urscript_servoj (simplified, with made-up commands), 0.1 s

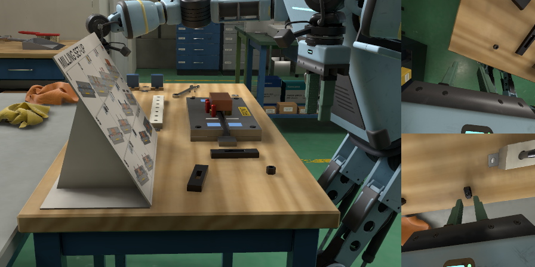R joints 112 21 -108 30 -74 79 12, 683 -336 47, 1 0 -100, 9 100 0, 25. L joints 129 95 -93 137 97 -99 42, 301 404 162, 0 0 -100, 0 -100 0, 44. Torso joints 429. Base. Camera 688 1178 375, -20 -93 -30, -98 21 2
right: servoj([1.9620, 0.3696, -1.8899, 0.5179, -1.2951, 1.3781, 0.2136])
right: rq_move(196)
left: servoj([2.2467, 1.6614, -1.6290, 2.3917, 1.6967, -1.7230, 0.7396])
left: rq_move(152)
set_torso([0.429])
set_base([0.000, 0.000, 0.0000])

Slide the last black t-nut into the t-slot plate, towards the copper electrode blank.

right: servoj([1.9647, 0.3746, -1.8949, 0.5357, -1.3013, 1.3711, 0.2307])
left: servoj([2.2464, 1.6620, -1.6293, 2.3910, 1.6967, -1.7223, 0.7385])
set_base([0.000, 0.000, 0.0001])
